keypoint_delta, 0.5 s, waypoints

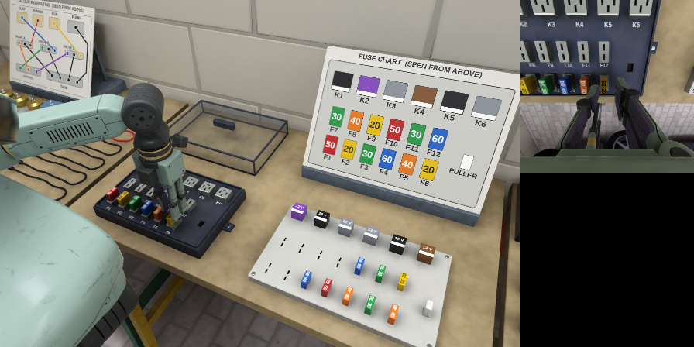R -223 597 594, 0 100 0, 89 0 -46, 26. Base. Camera 675, -3 65 76, 100 5 0

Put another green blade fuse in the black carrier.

R688479438499500501499500501 B500500500
